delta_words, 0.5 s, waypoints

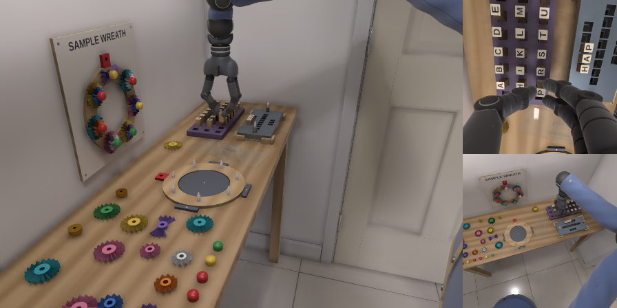R -33 396 1122, 0 100 0, 95 0 -30, 8, tips 0 -16 177, 15 14 178, -15 15 178. Base. Camera 478, 0 45 89, 100 0 0

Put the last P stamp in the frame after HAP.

R right 78 up 17 away 51 tipnear 4 ccw 1 tipleft 5 close 8t500505498i500496499m500495498 B500500500
